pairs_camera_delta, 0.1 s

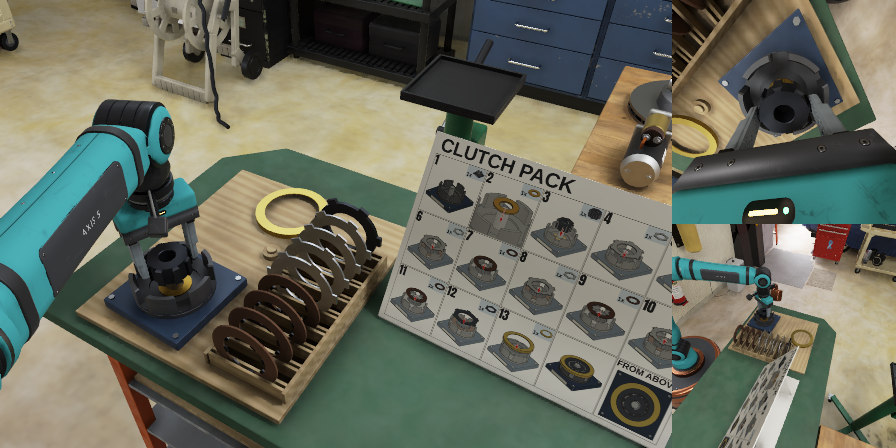R -256 53 908, 1 76 65, -83 37 -42, 68. Base. Camera 1629, -1 -76 -65

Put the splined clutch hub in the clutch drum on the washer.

position x=+0 y=+4 z=+4 rotation rx=+0.0 ry=+0.0 rz=+0.0 grip=-10 | base forward=+0 left=+0 turn_left=+0.0
